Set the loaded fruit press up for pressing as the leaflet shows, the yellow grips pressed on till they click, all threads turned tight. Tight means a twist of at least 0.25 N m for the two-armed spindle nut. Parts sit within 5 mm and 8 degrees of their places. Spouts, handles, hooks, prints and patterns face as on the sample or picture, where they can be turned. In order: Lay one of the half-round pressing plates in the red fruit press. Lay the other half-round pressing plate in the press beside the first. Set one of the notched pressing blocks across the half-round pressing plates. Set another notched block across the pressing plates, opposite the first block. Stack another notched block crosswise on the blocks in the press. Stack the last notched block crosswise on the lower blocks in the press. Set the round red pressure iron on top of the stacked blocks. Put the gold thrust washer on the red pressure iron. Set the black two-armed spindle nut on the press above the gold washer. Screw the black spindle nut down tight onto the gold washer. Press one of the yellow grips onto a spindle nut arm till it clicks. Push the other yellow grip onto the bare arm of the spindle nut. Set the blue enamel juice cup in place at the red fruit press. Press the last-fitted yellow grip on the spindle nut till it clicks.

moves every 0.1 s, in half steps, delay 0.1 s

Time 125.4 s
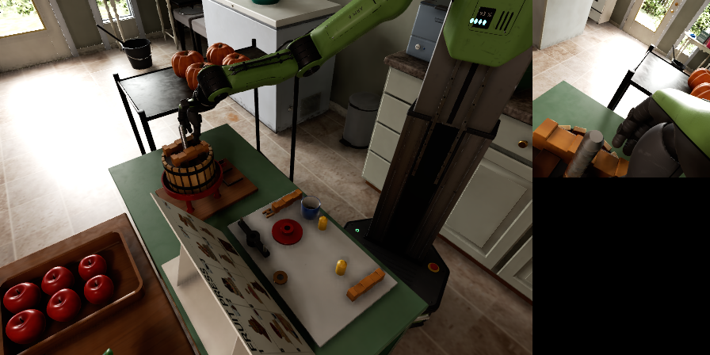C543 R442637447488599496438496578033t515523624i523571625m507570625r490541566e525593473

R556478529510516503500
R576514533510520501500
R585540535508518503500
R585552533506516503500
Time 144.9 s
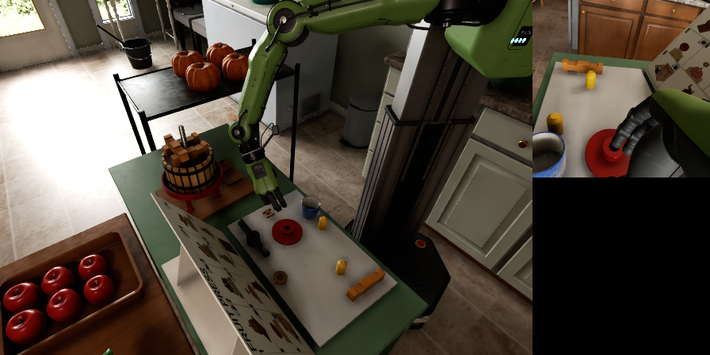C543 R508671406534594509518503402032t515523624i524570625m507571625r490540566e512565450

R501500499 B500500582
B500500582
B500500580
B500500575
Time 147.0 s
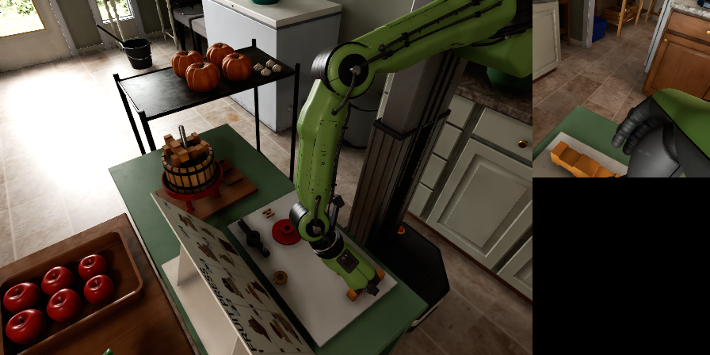C543 R551672348524594525566503425032t515523624i524570625m507571625r490540566e532565388

R506526498493506512500
R506536500488510516500
R507542502484512519500
R505542503484510517500
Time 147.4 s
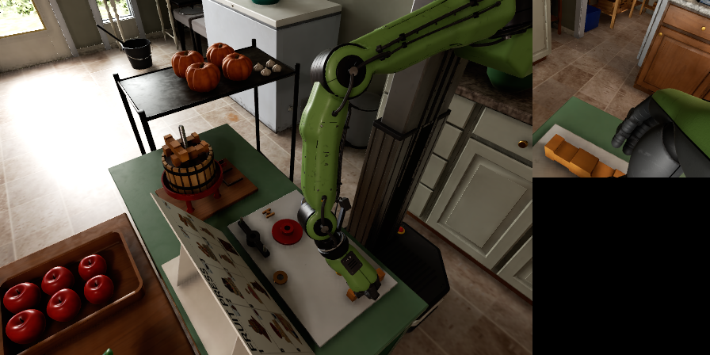C543 R552677347517597519562505422032t515523624i524570625m507571625r490540566e532567390

R502534501486508510500
R501526502489508505500
R501522502491506505500
R501516502
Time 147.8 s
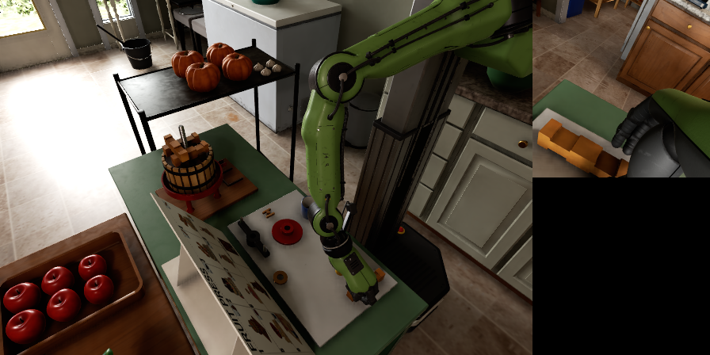C543 R552684348510599509556502417032t515523624i524570625m507571625r490540566e532574397

R501510502496502501500
R500506500
R502502499498500501500
hold
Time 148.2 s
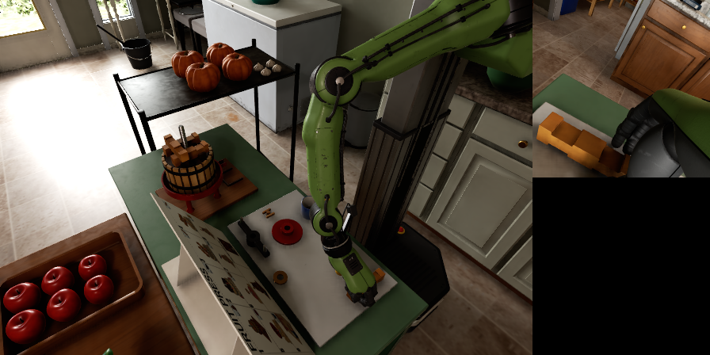C543 R552687348509599505555500416032t515523624i524570625m507571625r490540566e533577400

hold
R500500500t500504500i500496500m500496500
Rt500505500i500495500m500495500
Rt500505500i500495500m500495500
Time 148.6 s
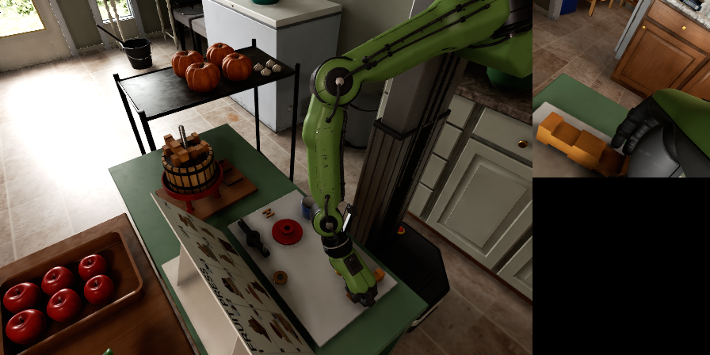C543 R552687348509600505555499416029t515525624i524569625m507569625r490540566e533577400

Rt500505500i500495500m500495500
Rt500504500i500495500m500495500
Rt500504500i500495500m500495500
Rt500504499i499498499m499498499
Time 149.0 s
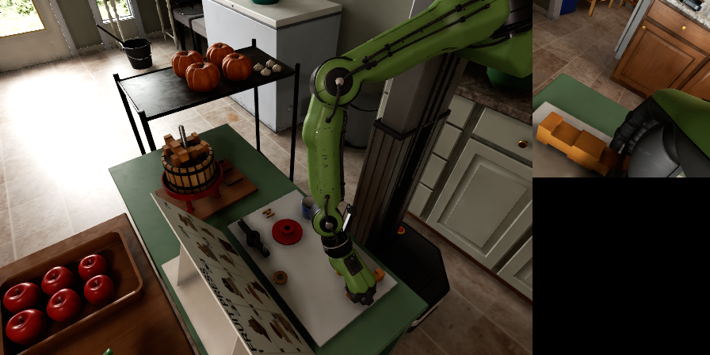C543 R552687348509600505555499416019t515529625i524563626m507563626r490540566e533577400

Rt501514496i499494498m499495498r500500498
Rt502523491i498490496m499491495r500500497
Rt503526490i498488496m499489495
Ri498487496m499487495r500500497
Rr500500497
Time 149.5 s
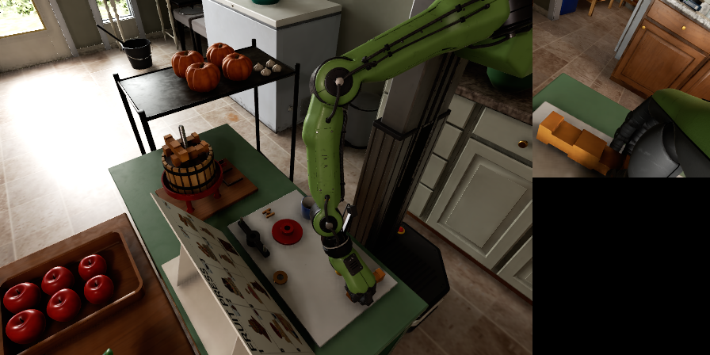C543 R552687348509600505555499416016t515531624i524563625m506563625r490540563e533577400

Rt502524491
Rr500500497
hold
R500498500r500501497
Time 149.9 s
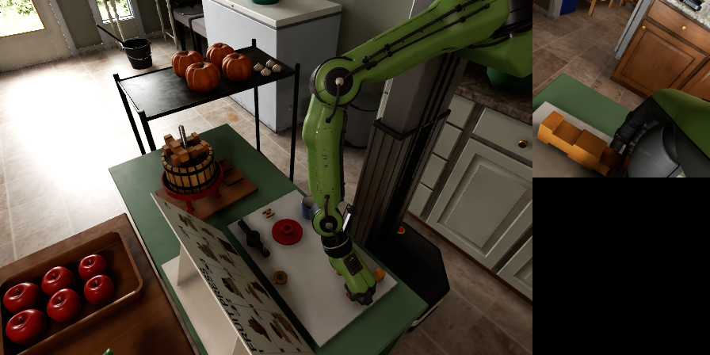C543 R552687348509600505555499416016t515531624i524563625m505562625r490540560e533577400

R500490500502496499500
R500482500504490499500
R499470498507482496500r500501499
R499460498509476494500
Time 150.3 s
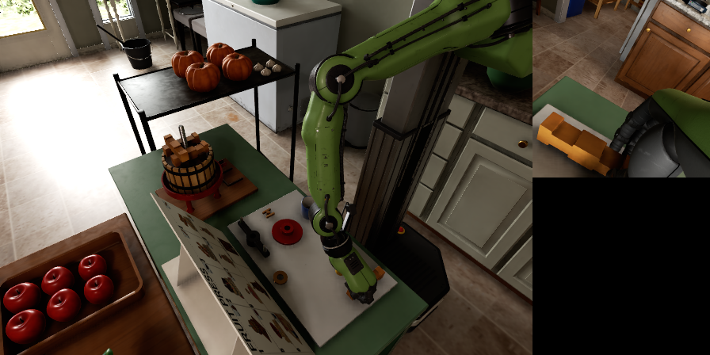C543 R552684348509599507559501419016t515531624i524563625m505562625r490541557e532575399

R500450494510470491500
R500444485511470487500i498487495m500488494r500501499
R499436459511478489500
R500432430510488491500
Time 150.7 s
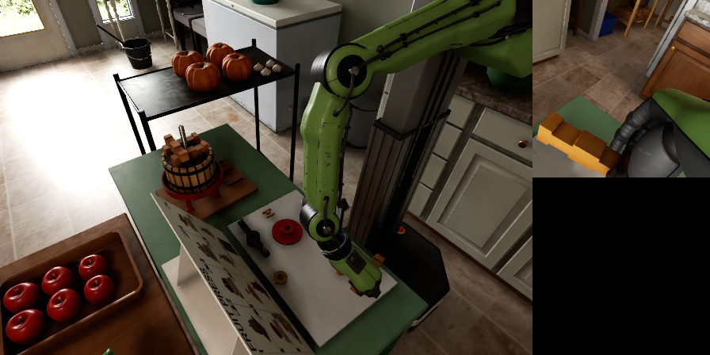C543 R552674346514598516574501433016t515531624i524562625m506562625r490542556e532566389

R503430412507496494500
R505432410505498497500
R504432414504500499500
R505434418504500501500
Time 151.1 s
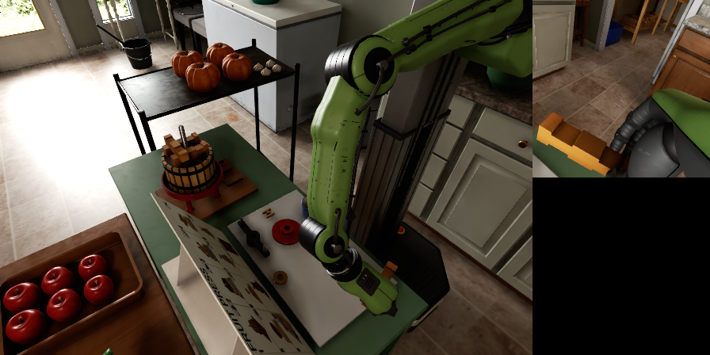C543 R553660328516596522577502436016t515531624i524562625m506562625r490543556e537559375

R505444432
R504458451501502502500
R502478475
hold
